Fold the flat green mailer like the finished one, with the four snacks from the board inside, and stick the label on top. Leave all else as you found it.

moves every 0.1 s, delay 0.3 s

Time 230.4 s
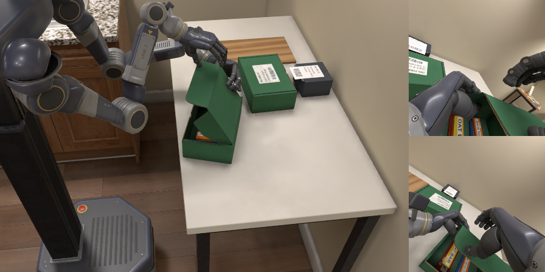C546 R507685514526597500597474500055t518511625i521581625m504581625r488582621l473584609e446702469 L522707512505522403400506496004t508470623i521455621m504447623r488437620l472414610e418717556

R498509493500502500500t497495500
R498513490500502499500t496495500
R499513490500502499500
R500512488500503500500t495497500 Lt521468486i501507496m500509495
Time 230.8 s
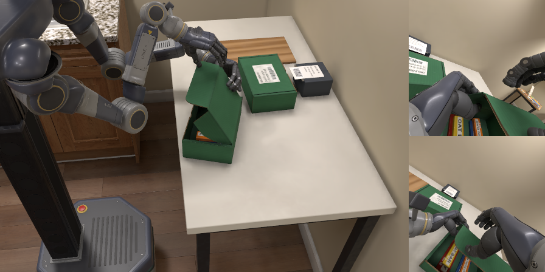C546 R507686514525597500597475500055t518511625i521581625m504581625r488582621l473584609e445702469 L522707512505522403400506496004t508470623i519455622m504447623r488437620l472414610e418717556

R500511484500503500500 L498499499
R501510482500502501500t496500499
R501510482499502501500t497501499 L497500500i498508496m501509496
R501508483t497498499 L496500500
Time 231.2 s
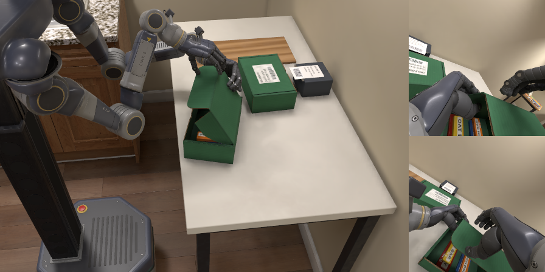C546 R506691510525597499597475496058t517509625i521581625m504581625r488582621l473584609e443706466 L523706512505522403400506496004t508469623i520455622m504446623r488437620l472414610e418717556

R501506484500500500500t500509500i500495500m500497500r500494500l500494500 L495500500
R501504485500499500500t501520499i500490499m500495499r500500501l499500500 L494500501
R501504485500498501500t502524498i500489499m500495499r500501500l500501500 L494500501
R500503488500498501500t501515498i499492499m500496499r500496500l500496500 L494499501
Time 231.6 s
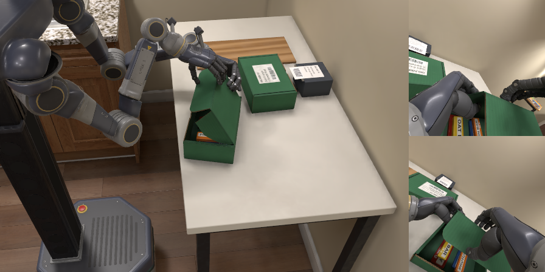C546 R507695504523597498597477493059t514507624i521581625m504581625r488582621l473584609e441709462 L522706512506522403400506496004t509469623i518454622m504446624r488437620l472414610e418717556

R500502492500498500500t500508499i499492500m500494500r500488500l500488500 L493499501
R500501494500498500500t499502500r500488500l500488500 L493499501
R499500494500498501500t499499500i500495500r500492500 L494499501
R499499495500498501500t499499500i500498499r500499500l500497500 L495499501
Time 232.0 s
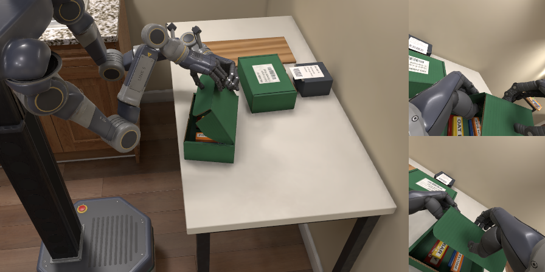C546 R507696498522598499598478496038t516522624i521575625m504576624r488580622l473582609e440711459 L520706513506522403400505495004t509469623i518454622m504446624r488438620l472414610e416718555

R499498497500497502500t498498500i500499500r500499500 L495498501i502509495r499503499
R498498500500497502500t498500500i500498500m500499500r500499500l500498500 L496498501
R498498501499497502500t498500500l500498500 L496499501
R498498501t499499501i500498500 Li498510494r500502500
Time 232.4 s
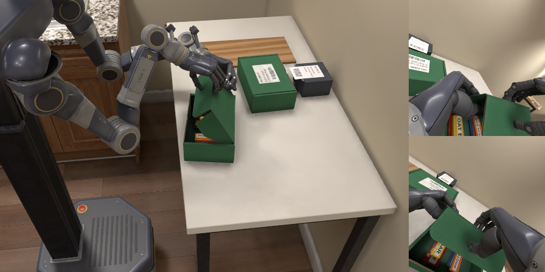C546 R506696497520598500598480499036t517520624i521571625m504572625r488569622l472570609e440711458 L518706513506522403400505495004t509469623i518454622m504446624r488438620l472414610e414719555

hold
hold
Rt499499500
Rr500499499 Lt514471489m501508496r500503499
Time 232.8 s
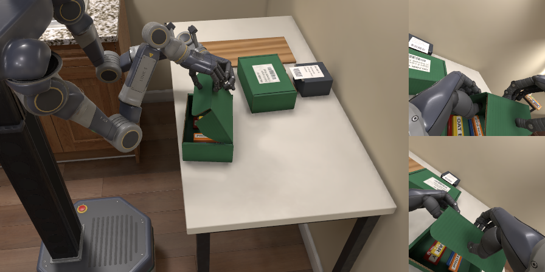C546 R506695498517599500599483503037t516519624i521572625m504571625r488569622l472568609e442710459 L517706513506522403400505495004t511469624i522454622m504446624r487438620l472414610e413719554

L498499500500500500500t508486496i498504498m500504498r500501500
R500500499500500500500 L498499500500500499500t500501500i500499500m500499500r500499500
R500499499500501501500 L498499501501501496500t500502500i501498500m499498500r500498500l501501500
R501498499500502502500r500501500 L498500501502501494500t501503500i501497500m500497500r500497500l500496499
R502497500500502502500t499501500l500499500 L498501501502500493500t501503500i501497500m500496500r500496500l500495499
R502497500501502502500t499496500i500509500m500509501r500511501l500511500 L499501501502500493500t503508500i502486502m500488501r500491501l500491497
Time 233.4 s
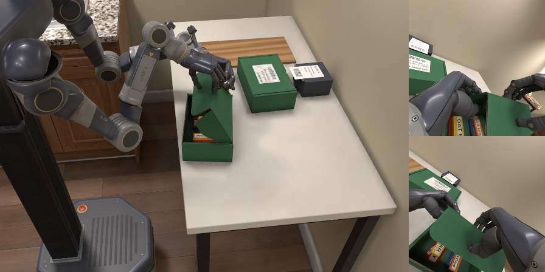C546 R506695498516599500599484503038t516518624i521571625m504571625r488568621l472568609e442710459 L517706513506523403400507496007t510471624i523453622m504445624r487438620l472414610e413719554

R501498500501502502500i500510500m500510501r500513500l500516500 L499501501503501493500t504515500i499472502m500480501r500484501l500487495
R501498500500501502500t500501500i500505500m500505500r500507500l500511500 L498501501503501492500t505515500i499476502m500484501r500488501l500490496
R502498500500501503500t501497500i500504500m500504500r500504500l500507499 L497500507504502491500t504512500i497486501r500495500l500496498
R501498499500502503500i500502500r500502500 L497499515507503489500t503506499i497497500l500502501
